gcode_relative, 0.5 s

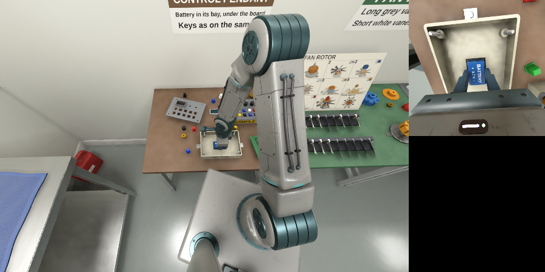R 353 218 22, 0 1 -100, 93 36 0, 35. Base. Camera -16 172 785, 45 16 -88, 33 -94 0

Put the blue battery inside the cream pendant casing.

G91 G1 X0.0 Y0.0 Z0.0 A0.0 B0.0 C0.0 S50.2
